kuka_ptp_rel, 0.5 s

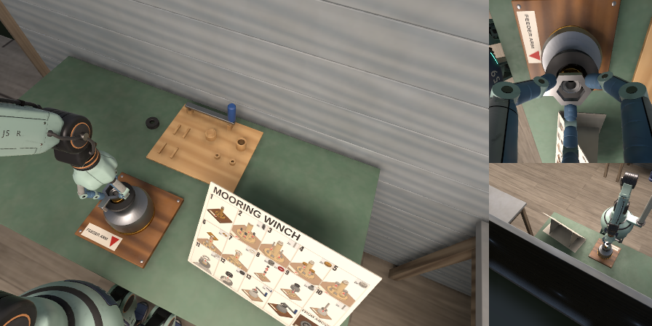R joints -8 2 135 -1 37 40, 307 44 191, 0 1 -100, 85 -52 0, 41, tips 0 -28 147, 25 14 146, -25 15 147. Torso joints 303. Base. Camera 146 -375 867, 48 18 -86, 40 -92 4

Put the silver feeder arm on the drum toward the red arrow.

PTP_REL {A1 0.01, A2 2.60, A3 1.00, A4 -0.06, A5 -3.60, A6 0.07}
GRIP(26.5)
